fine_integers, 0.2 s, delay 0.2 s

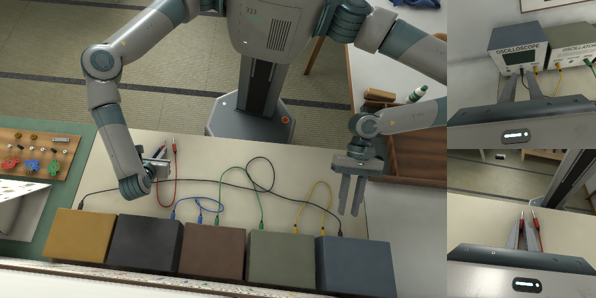R 550 -253 18, -70 -14 -70, -20 98 0, 13. L 597 391 111, 80 16 -57, 19 -98 0, 28. Camera 865 76 925, -39 -12 -91, -30 95 1
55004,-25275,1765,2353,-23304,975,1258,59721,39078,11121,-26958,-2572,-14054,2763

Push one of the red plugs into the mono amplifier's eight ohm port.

55670,-25023,5272,7070,-22918,2680,0,59734,39035,11146,-26959,-2572,-14055,2763
